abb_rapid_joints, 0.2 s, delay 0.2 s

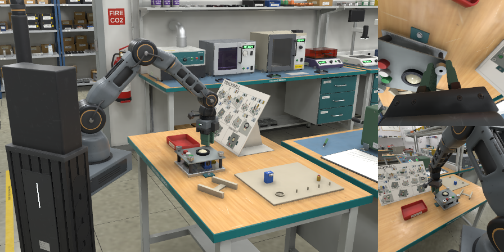R joints 44 36 97 0 46 57, 410 -337 86, 0 0 -100, 98 -18 0, 23. Torso joints 464. Base. Camera -1088 -962 666, 86 41 -30, 43 -90 0
MoveAbsJ [43.9,36.4,96.8,0.0,46.4,56.5], vmax, fine, tool0;
g_MoveTo 23.1;
Set_torso [463.8];
Set_base [0.0,0.0,0.0];

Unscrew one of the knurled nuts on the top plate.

MoveAbsJ [43.9,36.5,96.7,0.0,46.6,3.9], vmax, fine, tool0;
g_MoveTo 15.1;
